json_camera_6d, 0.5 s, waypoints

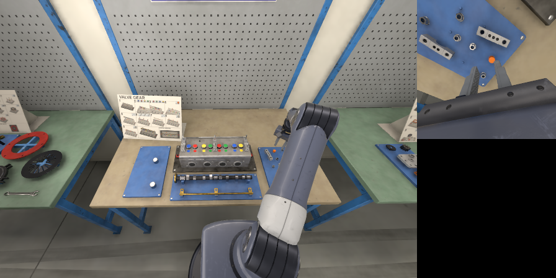R 426 38 895, -1 67 74, -79 -46 41, 32. Base. Head 0 48. Camera 778, 0 -67 -74
{"arm": {"position": [0.426, 0.038, 0.895], "rotation": [-0.618, 0.576, -0.535, -0.786, -0.462, 0.410], "gripper": 0.032}, "base": [0.000, 0.000, 0.000], "head": [0.001, 0.838]}

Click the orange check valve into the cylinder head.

{"arm": {"position": [0.427, 0.046, 0.931], "rotation": [-0.492, 0.640, -0.590, -0.870, -0.370, 0.324], "gripper": 0.032}, "base": [0.000, 0.000, 0.000], "head": [0.000, 0.837]}
